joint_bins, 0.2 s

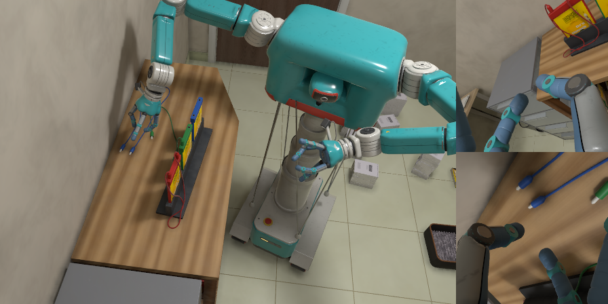R joints 79 96 -93 110 72 -57 -66, 468 -516 115, 38 -21 -90, -21 93 -31, 26, tips 0 -19 123, 95 0 110, 0 20 123, -95 0 110. L joints 102 60 -104 129 -15 -35 -149, 477 34 265, 62 -75 -21, -77 -64 0, 16, tips 0 15 123, 96 0 108, 0 -15 123, -96 0 108. Torso joints 467. Base. Camera 1236 118 1196, -58 -23 -78, -44 90 6

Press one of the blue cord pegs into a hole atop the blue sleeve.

117 127 128 118 134 139 137 52 128 128 128 128 128 128 128 128 128 128 128 128 128 128 128 128 128 128 128 32 128 128 128 128 128 128 128 128 128 128 128 128 128 128 128 128
